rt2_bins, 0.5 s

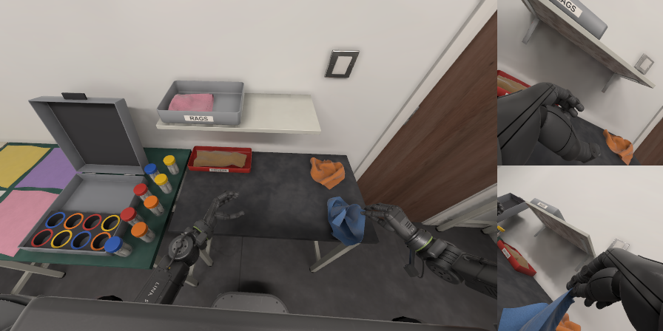R 398 -356 161, 59 49 -64, 50 40 77, 0, tips 14 40 104, 22 42 105, 6 43 108, -11 38 102, -23 40 92. L 402 53 171, 35 -92 -17, -93 -33 -17, 50, tips 12 -8 105, 18 -70 105, 3 -71 105, -10 -71 102, -23 -73 92. Base. Camera 127 2 709, 63 4 -78, 6 -100 0

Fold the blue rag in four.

0 133 173 192 135 119 138 255 128 128 128 128 128 128 128 128 128 128 128 128 128 128 128 128 128 128 128 128 128 96 128 128 128 128 128 128 128 128 128 128 128 128 128 128 128 128 128 128
